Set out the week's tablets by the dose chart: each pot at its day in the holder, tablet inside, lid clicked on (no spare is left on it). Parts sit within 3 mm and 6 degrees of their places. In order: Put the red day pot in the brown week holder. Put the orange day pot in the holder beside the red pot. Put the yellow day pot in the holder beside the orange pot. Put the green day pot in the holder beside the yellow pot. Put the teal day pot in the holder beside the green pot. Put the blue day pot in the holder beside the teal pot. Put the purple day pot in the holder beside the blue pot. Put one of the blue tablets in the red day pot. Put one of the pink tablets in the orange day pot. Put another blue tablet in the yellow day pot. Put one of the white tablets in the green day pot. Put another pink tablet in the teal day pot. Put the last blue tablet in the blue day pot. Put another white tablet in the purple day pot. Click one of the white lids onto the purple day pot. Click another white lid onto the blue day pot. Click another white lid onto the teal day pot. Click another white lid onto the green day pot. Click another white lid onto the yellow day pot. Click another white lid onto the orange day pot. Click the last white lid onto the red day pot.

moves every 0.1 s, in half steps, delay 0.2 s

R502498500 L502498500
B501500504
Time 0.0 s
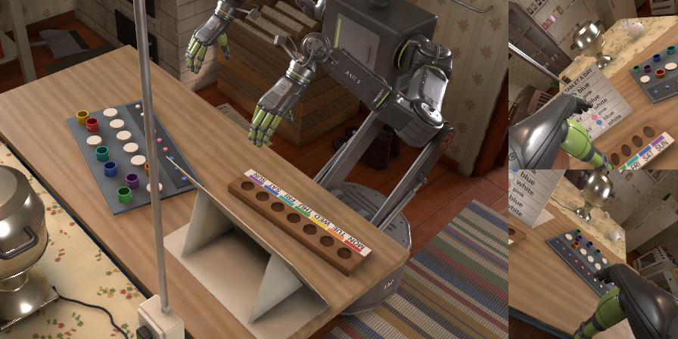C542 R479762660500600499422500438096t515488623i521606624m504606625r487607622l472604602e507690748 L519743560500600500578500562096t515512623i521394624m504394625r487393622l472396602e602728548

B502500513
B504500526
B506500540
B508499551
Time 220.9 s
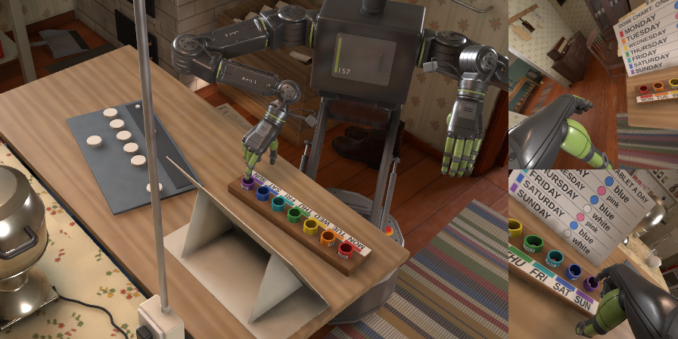C542 R513796584498600497429496429057t515498624i515596625m506544574r490540566l479539560e464739634 L622742539500600500527500596096t515512623i521394624m504394625r487393622l472396602e695731578

R433480487
R439484487
R453490490
R469494492
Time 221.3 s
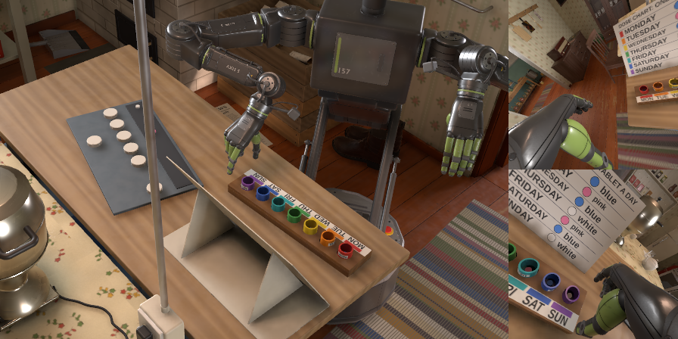C542 R500791582498600497429496429057t515498624i515596625m506544574r490540566l479539560e460736648 L621742539500600500527500596096t515512623i521394624m504394625r487393622l472396602e695731578

R483496494
hold
hold
hold
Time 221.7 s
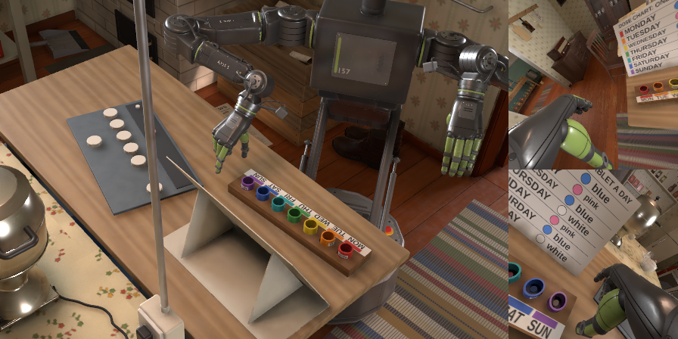C542 R495789581498600497429496429057t515498624i515596625m506544574r490540566l479539560e459735652 L622742539500600500527500596096t515512623i521394624m504394625r487393622l472396602e695731578

hold
hold
hold
R502502499
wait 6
Rt500499500i500501500m500500501
Rt500497500i502503500m499501512
Rt500494500i505507500m499514535
Rt500492499i507508499m499536546
Rt500493499i507506499m501557536
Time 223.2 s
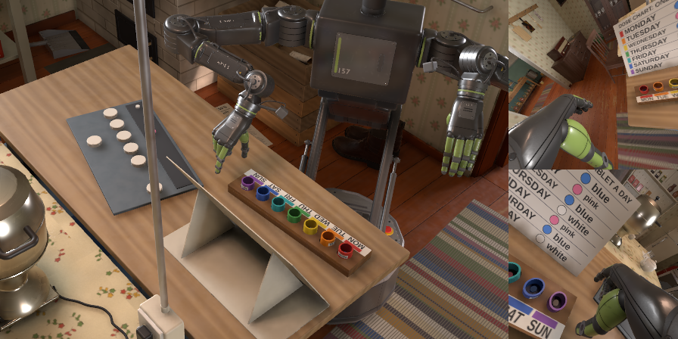C542 R495790581498600497429496429060t515496624i516598625m505543582r490540566l479539560e459736652 L622742539500600500527500596096t515512623i521394624m504394625r487393622l472396602e695731578

Ri504503499m501548515
Rm501527502
Rm501510499
hold
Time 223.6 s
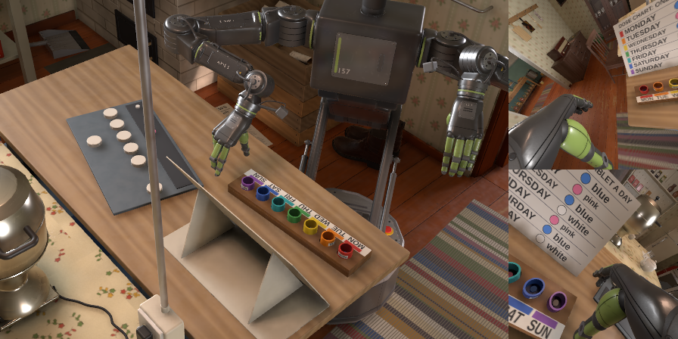C542 R495790581498600497429496429096t515488623i524604625m506601626r490540566l479539560e459736652 L622742539500600500527500596096t515512623i521394624m504394625r487393622l472396602e695731578

R493502496502502500500t500513501i500490500m500488500
R479502495502504500500t500517501m500488500
R463504493500506500500t500515501i500490500m500488500
R445506490500508500500t500513500i500491499m500488500
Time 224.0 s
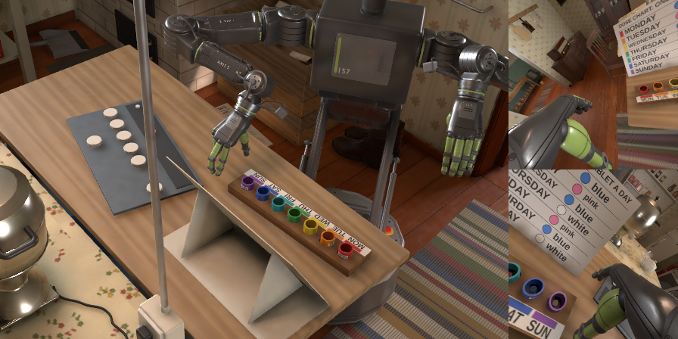C542 R493790581497600498429496430088t515495624i523596626m506599625r490540566l479539560e459736653 L622742539500600500527500596096t515512623i521394624m504394625r487393622l472396602e695731578

R429506486502512499500t500507500i500489500m500488500
R417508485502514499500t500506500i500490500m500490500
R409508485500516500500t500504500i500495500e497494538 Le497496497
R405508484500516500500t500504500i500499500m500499500
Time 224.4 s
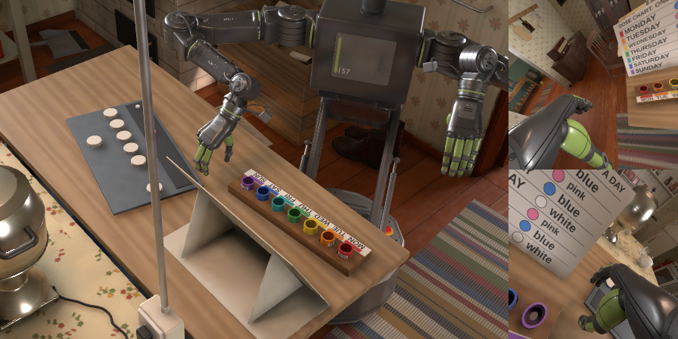C542 R480791579498600499424498436059t515510624i523583625m506584625r490540566l479539560e458736659 L622742539500600500527500596096t515512623i521394624m504394625r487393622l472396602e695731578

R405506484500516498500t501514499i500495500m500494499r500500498l500500498
R407508485502516499500t500503500i500498500m500497500r500500499l500500499
R413510484502514500500t500497500i501500500m500501500r500500501l500500501
R425512485500512500500m500503500r500500501l500500501
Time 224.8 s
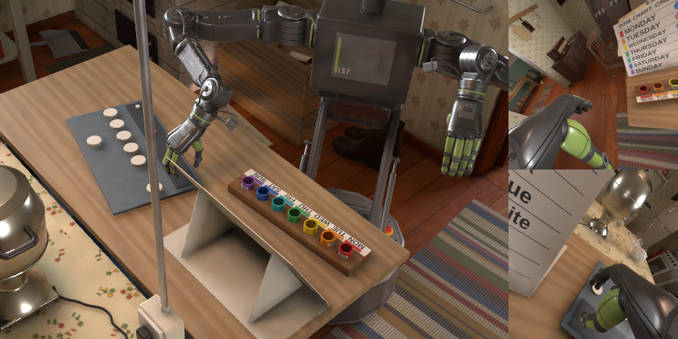C542 R459793576500600500416499445044t516519624i523578626m506578625r490540565l479539559e458736662 L622742539500600500527500596096t515512623i521394624m504394625r487393622l472396602e695731578

R443516490500510500500m500502500
R461522492500508502500i500501500
R477526494500506502500
R490522498500506500500
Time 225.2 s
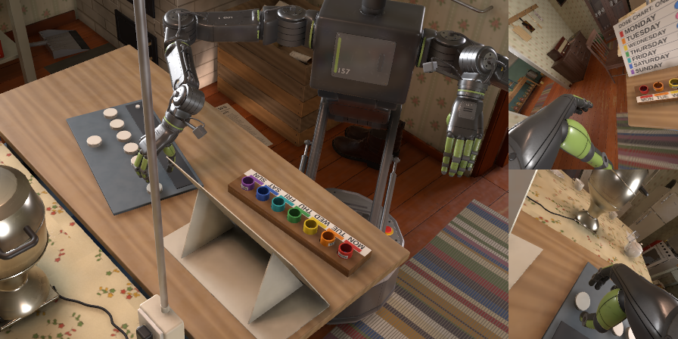C542 R444796574500600501412501453051t515514624i524579626m506580625r490540566l479539559e458737660 L622742539500600500527500596096t515512623i521394624m504394625r487393622l472396602e695731578

R499514498
R503506497
hold
hold
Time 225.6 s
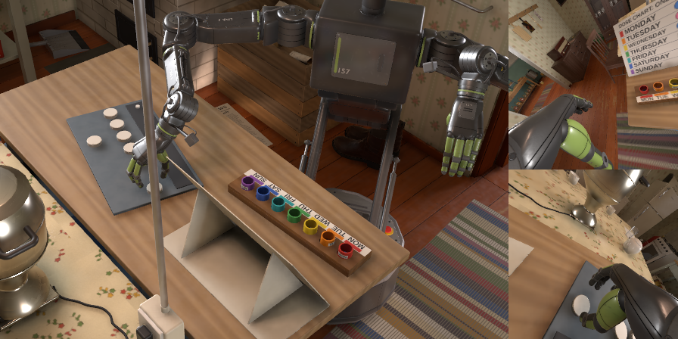C542 R441800574500600500410500456052t515514624i524580626m506580625r490540566l479539559e458738659 L622742539500600500527500596096t515512623i521394624m504394625r487393622l472396602e696731578

hold
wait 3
R504520499
R508538502
R508540502
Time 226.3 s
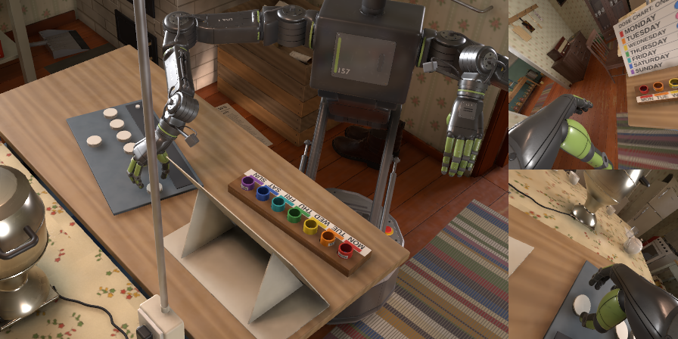C542 R442800574500600500410500455052t515514624i524580626m506580625r490540566l479539559e458738659 L622742539500600500527500596096t515512623i521394624m504394625r487393622l472396602e695731578

R506530500
R504520499e499498504
R502512499
hold
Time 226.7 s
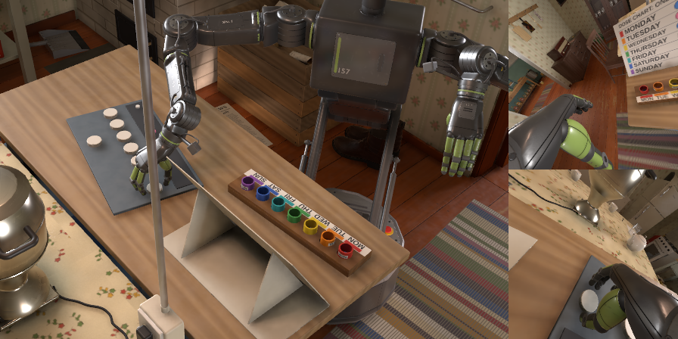C542 R443808575500600500410500455052t515514624i524580626m506580625r490540566l479539559e458739658 L622742539500600500527500596096t515512623i521394624m504394625r487393622l472396602e695731578

hold
hold
R500504498t500511500i500488500m500488500
Rt501514498i499493499m500494499r500500499l500500499
Rt502528493i499486497m499488496r500500497l501500497
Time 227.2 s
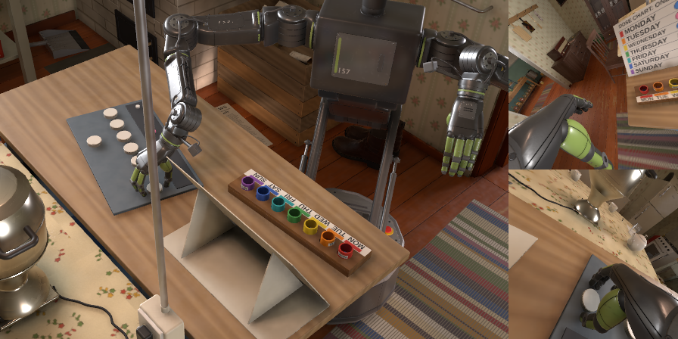C542 R443808575500600500410500456051t515514624i524580625m506580625r490540566l479539559e458739658 L622742539500600500527500596096t515512623i521394624m504394625r487393622l472396602e695731578

Rt503537487i498483495m499483493
R502502500t502533489i498483496m499481494r500500497l501501497
Rt502532489i498482496m500480494r500500497
R502500499r500500497l500500498
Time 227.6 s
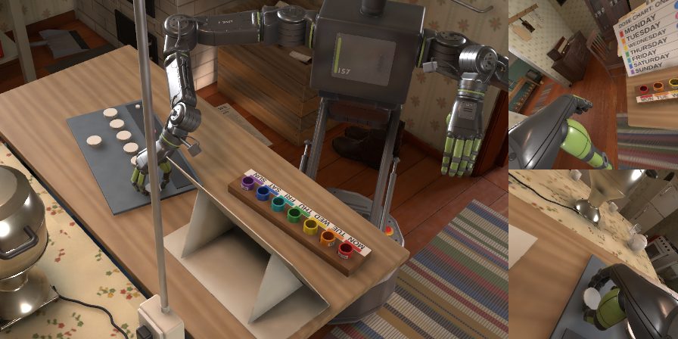C542 R443808574500600500410500455034t516525623i524572624m505575624r490540563l479539557e458739658 L622742539500600500527500596096t515512623i521394624m504394625r487393622l472396602e695731578

R500494498t502533488r500500497l500500498
R500484498502498500500t501531489i498486497m500482494r500500497l500500498
R502468499500496500500t500523493i499490498m500486496l500501498
R511458499500496500500r500501497l500501498
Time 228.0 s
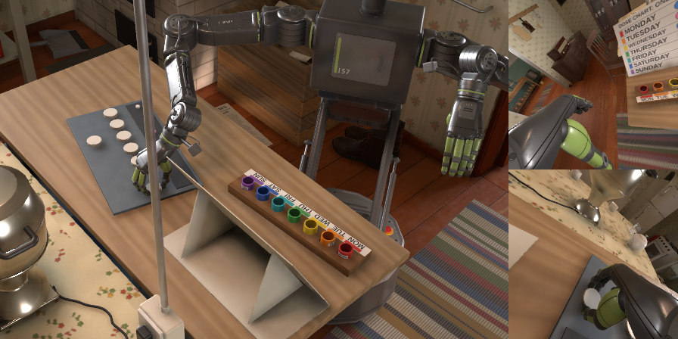C542 R443807575500600501411500455034t516523624i524571625m506573625r490540560l479540554e458739659 L622742539500600500527500596096t515512623i521394624m504394625r487393622l472396602e695731578

R527454499502496500500
R546454497500494500500l500501499
R571468497500492500500r499501499l500501499
R589482500500492500500t501525493m500485495
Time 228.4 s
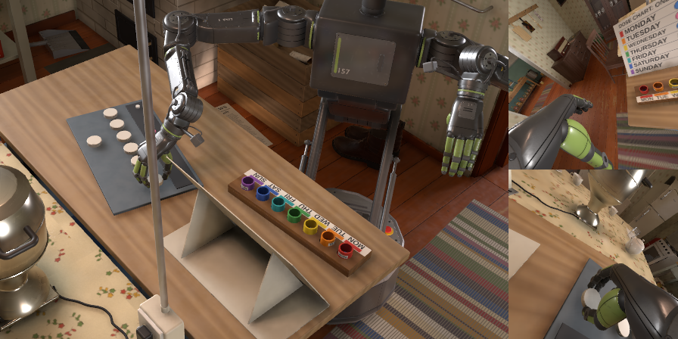C542 R447798575500600501412500452034t515523624i524571625m505574625r490541557l478541552e458737661 L622742539500600500527500596096t515512623i521394624m504394625r487393622l472396602e695731578

R599492498500490500500t502529491i498487497m500483494r500502499
R601498499502490500500t502532488i498485496m500481493e502496478
R601502499502490500500t502531489i498486496m500482493e503494472
R599502498500492498500t502532488m500481493e504496468
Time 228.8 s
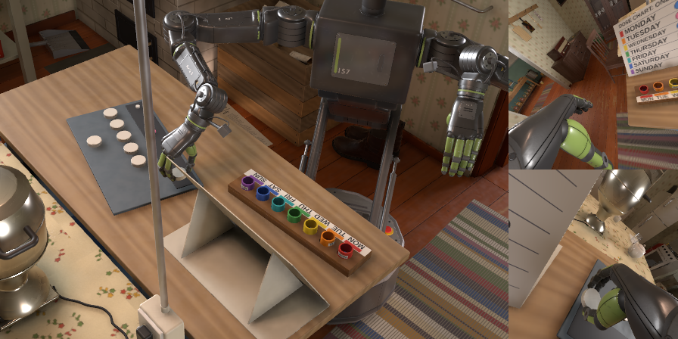C542 R466794575499600500416500446034t515523624i524571625m505574625r490542556l478542551e458736656 L622742539500600500527500596096t515512623i521394624m504394625r487393622l472396602e695731578

R601502501500492498500t502531489m500482493r499501500
R599500500502490500500t502532488
R589500498502492500500t502529490i498488497m500483494
R577502499500494498500t502527491i498489497m500484495
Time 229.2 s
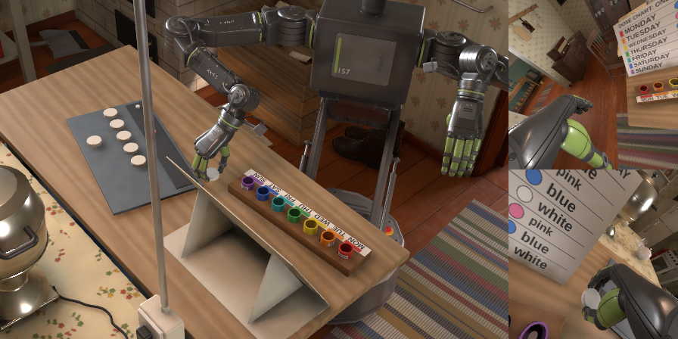C542 R488795576499600500419500441034t515523624i524571625m506574625r490543556l478542551e460736645 L622742539500600500527500596096t515512623i521394624m504394625r487393622l472396602e695731578

R562504499500494498500t501524493i498491498m500486496
R548504500502494500500e511500474
R532506498e503496486
R517508496500498498500
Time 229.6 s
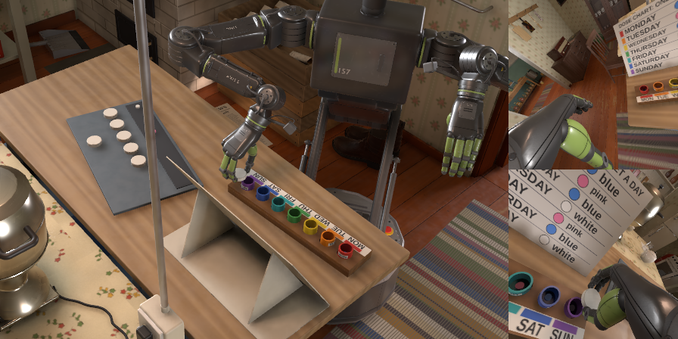C542 R504795576500600500422500437035t515523624i523571625m505574625r490543556l478542551e464737635 L622742539500600500527500596096t515512623i521394624m504394625r487393622l472396602e695731578

R509506496
hold
hold
hold
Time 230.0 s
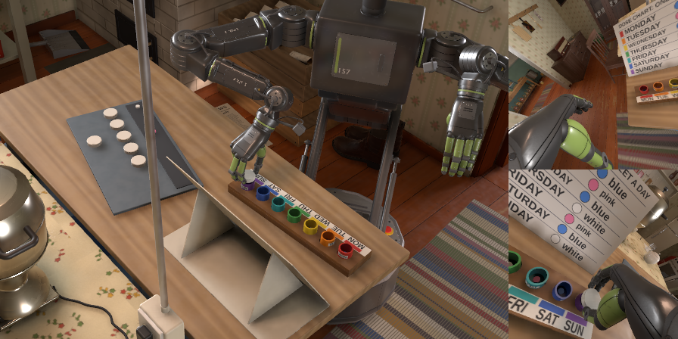C542 R507796576500600501423501436035t515523624i523571625m505574625r490543556l478542551e465737633 L622742539500600500527500596096t515512623i521394624m504394625r487393622l472396602e695731578

hold
R499500498
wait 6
R505502497
R507504496
hold
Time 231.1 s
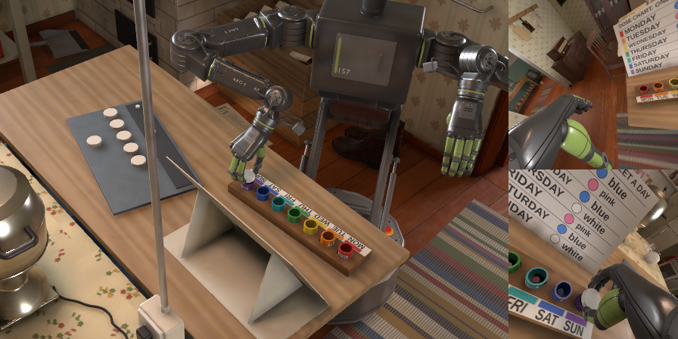C542 R507796576500600501423501436035t515523624i523571625m505574625r490543556l478542551e465737634 L622742539500600500527500596096t515512623i521394624m504394625r487393622l472396602e695731578

R503506497
R502508499
R502510499
R500508498
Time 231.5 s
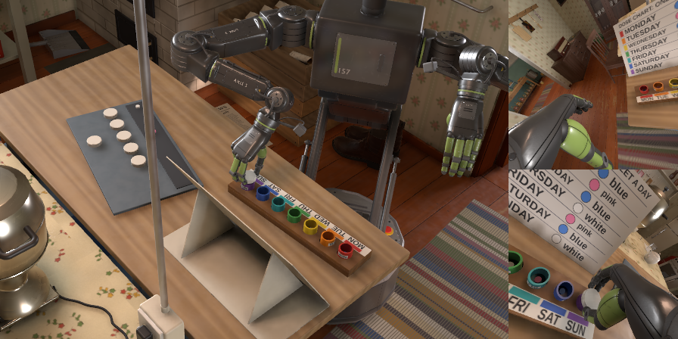C542 R508797576500600501423501436035t515523624i523571625m505574625r490543556l478542551e465738633 L622742539500600500527500596096t515512623i521394624m504394625r487393622l472396602e695731578

R501508496500500502500
R501508496
R502510499
R502510499
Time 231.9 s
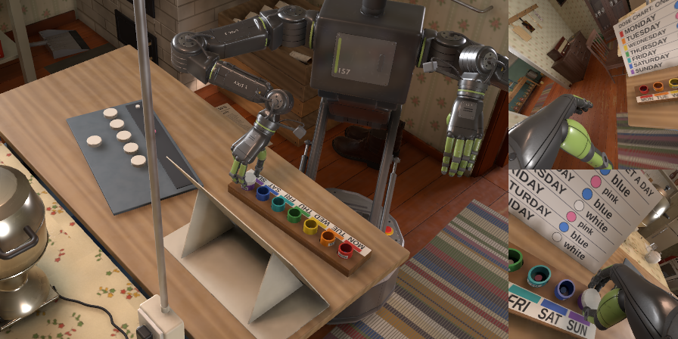C542 R508799576500600500423500436035t515523624i523571625m505574625r490543556l478542551e465739633 L622742539500600500527500596096t515512623i521394624m504394625r487393622l472396602e695731578

R500512498
R500512498
R500514498t501525492i499489498m501484495
R500516498t501529490i499487497m500483494
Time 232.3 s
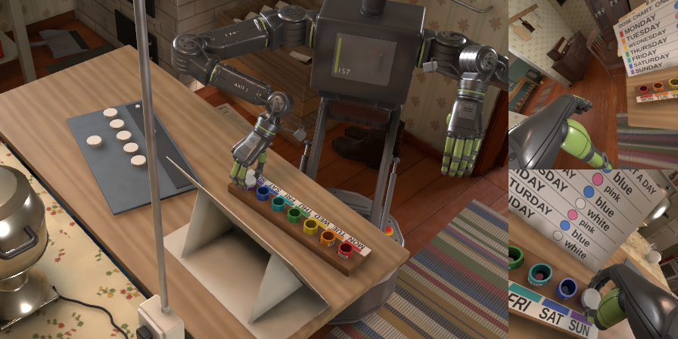C542 R508800576499600500423500436035t515523624i523571625m505574625r490543556l478542551e465740633 L622742539500600500527500596096t515512623i521394624m504394625r487393622l472396602e695731578

R500518498t502533488i499486496m500481493
Rt502535487i498486496
Rt503535487
Ri498487497
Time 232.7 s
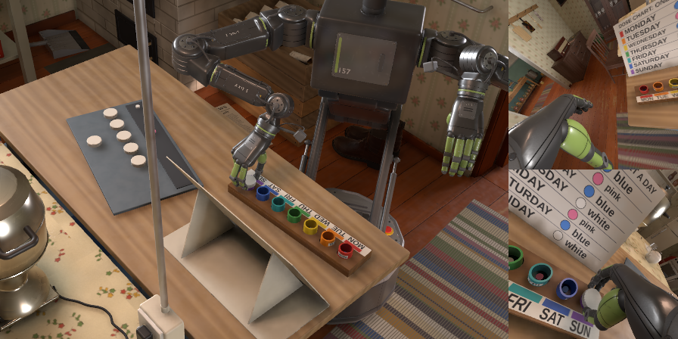C542 R508801575499600500423499436034t514523624i524570624m506573624r490543556l478542551e465740632 L622742539500600499527501596096t515512623i521394624m504394625r487393622l472396602e695731577

hold
Rt502527492i499490498m500486496
R500510500t501509498i500496499m500495499
R500504500t500499500i500501500m500501500
R502502500t500497500i500503500m500503500
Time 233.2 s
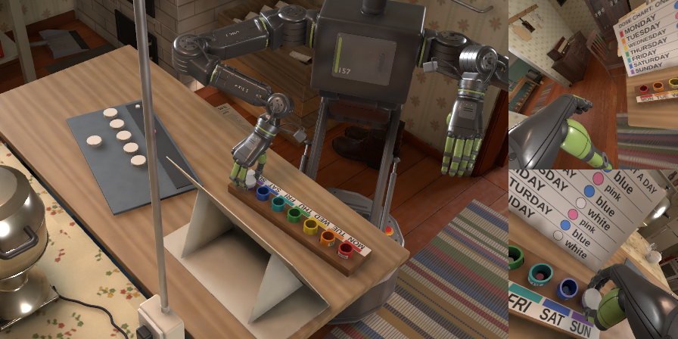C542 R508801575499600500423499436035t514522624i524570625m506573624r490543556l478542551e465740632 L622742539500600500527500596096t515512623i521394624m504394625r487393622l472396602e695731577

Rt500496500i499505500m500505500
R502502499t500492500i499509500m500508500r500498503l500498504
Rt501493500m500505500r500499503l500499503
Rt501496501i500504501m500501501r500499505l501498506
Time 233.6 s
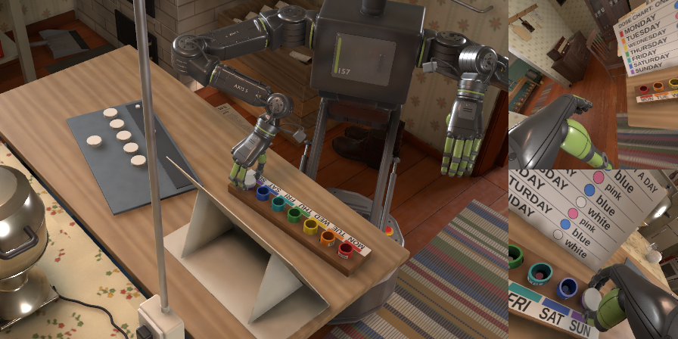C542 R507801576499600500423500436046t514517624i523576625m506579625r490543557l478541552e465740632 L622742539500600500527500596096t515512623i521394624m504394625r487393622l472396602e695731578

R500498498r500499503l501500503
R500490498r501497504l500500503
R500482498t500501500r500498504l500500502
R496474499500502500500r500499503
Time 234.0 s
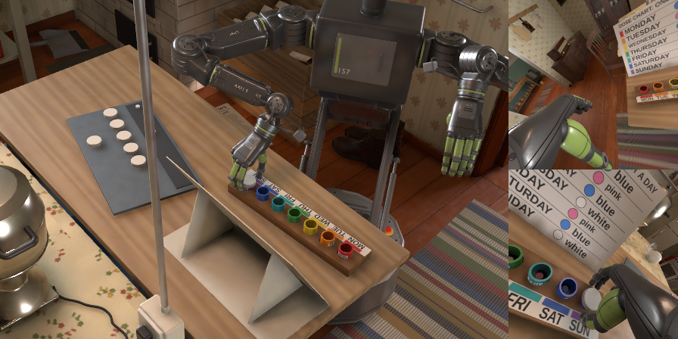C542 R507800576500600500423500436053t515513625i523580626m506580625r490541562l478540557e465740633 L622742539500600500527500596096t515512623i521394624m504394625r487393622l472396602e695731578

R485470502
R460478513502504500500r500501501l501500501e476482554
R435490521502506500500r500501501e470484577
R415498528500508498500
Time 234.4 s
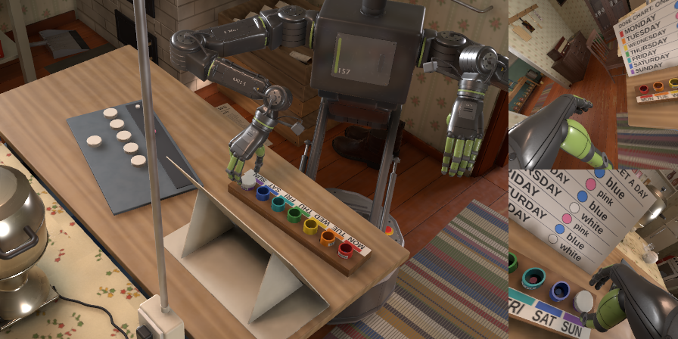C542 R503795577499600501422500437052t515514625i523580626m506580625r490540565l478540558e463737637 L622742539500600500527500596096t515512623i521394624m504394625r487393622l472396602e695731578

R405500532500508498500l500499501
R401500533500508500500
R399500532500508502500
R399500532500510500500
